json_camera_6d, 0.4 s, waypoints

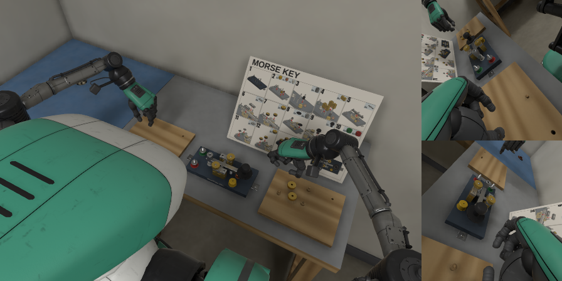R 220 89 909, -1 64 77, -79 -47 39, 18, tips 17 24 106, 17 70 108, 6 44 74, -10 40 66, -21 39 59. L -228 -67 1041, -1 64 77, -87 -39 31, 15, tips 15 -25 124, 15 -68 126, 6 -43 74, -10 -40 66, -21 -39 59. Base. Camera 849, 1 -64 -77
{"right": {"position": [0.220, 0.089, 0.909], "rotation": [-0.609, 0.605, -0.512, -0.793, -0.473, 0.385], "gripper": 0.018, "thumb": [0.017, 0.024, 0.106], "index": [0.017, 0.070, 0.108], "middle": [0.006, 0.044, 0.074], "ring": [-0.010, 0.040, 0.066], "little": [-0.021, 0.039, 0.059]}, "left": {"position": [-0.228, -0.067, 1.041], "rotation": [-0.499, 0.661, -0.561, -0.867, -0.389, 0.313], "gripper": 0.015, "thumb": [0.015, -0.025, 0.124], "index": [0.015, -0.068, 0.126], "middle": [0.006, -0.043, 0.074], "ring": [-0.010, -0.040, 0.066], "little": [-0.021, -0.039, 0.059]}, "base": [0.000, 0.000, 0.000]}

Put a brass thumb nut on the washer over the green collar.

{"right": {"position": [0.257, 0.108, 0.919], "rotation": [-0.603, 0.610, -0.515, -0.798, -0.462, 0.387], "gripper": 0.018, "thumb": [0.017, 0.024, 0.106], "index": [0.017, 0.070, 0.108], "middle": [0.006, 0.044, 0.074], "ring": [-0.010, 0.041, 0.066], "little": [-0.021, 0.040, 0.059]}, "left": {"position": [-0.228, -0.067, 1.041], "rotation": [-0.499, 0.660, -0.561, -0.867, -0.389, 0.313], "gripper": 0.015, "thumb": [0.015, -0.025, 0.124], "index": [0.015, -0.068, 0.126], "middle": [0.006, -0.043, 0.074], "ring": [-0.010, -0.040, 0.065], "little": [-0.021, -0.039, 0.059]}, "base": [0.000, 0.000, 0.000]}
